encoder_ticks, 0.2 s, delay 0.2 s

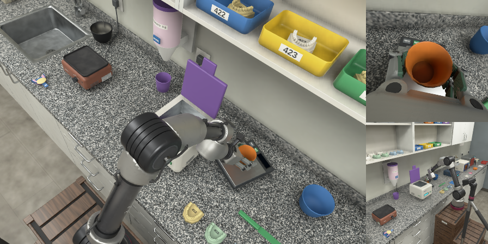R joints 6 22 111 91 -17 104, 874 -212 92, 67 -36 -65, -47 -88 0, 73. Camera 216 -355 1073, 49 36 -80, 68 -73 9
2112,2294,3311,3079,1854,3236,73

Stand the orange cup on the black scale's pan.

2104,2307,3315,3030,1848,3293,68
